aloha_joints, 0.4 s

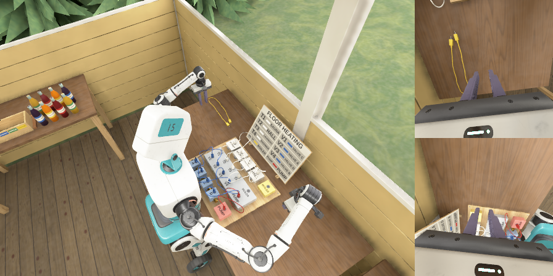R joints 101 62 -83 83 -74 101 114, 486 -356 242, 1 25 -97, -100 0 -1, 27. L joints 74 64 -50 69 74 -110 90, 480 535 182, 0 0 -100, -100 -1 0, 30. Torso joints 347. Base. Camera 28 -599 1383, 22 56 -80, 88 -46 -8
[1.283, 1.124, -0.878, 1.210, 1.291, -1.920, 1.569, 0.23, 1.754, 1.080, -1.445, 1.441, -1.288, 1.763, 1.997, 0.21, 0.347, 0.000, 0.000, 0.000]

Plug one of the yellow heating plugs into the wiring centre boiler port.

[1.241, 1.096, -0.836, 1.136, 1.359, -1.853, 1.617, 0.26, 1.754, 1.080, -1.445, 1.440, -1.288, 1.763, 1.997, 0.21, 0.347, 0.000, 0.000, 0.000]
